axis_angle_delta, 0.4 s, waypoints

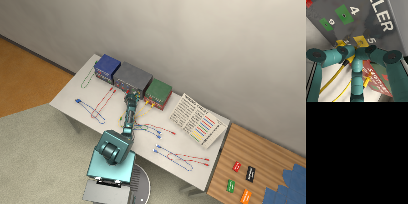R 703 15 924, 76 -30 -58, -4 -91 41, 4, tips 0 -13 151, 5 3 148, -11 6 151. Base. Camera -154 -141 2449, 47 0 -88, 15 -99 8

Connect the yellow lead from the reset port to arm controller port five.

position: 0.0 0.0 0.0; gripper: 1.2; thumb: 0.0 -0.2 0.0; index: 0.5 0.3 0.2; middle: -0.2 0.1 0.0
base: 0.0 0.0 0.0
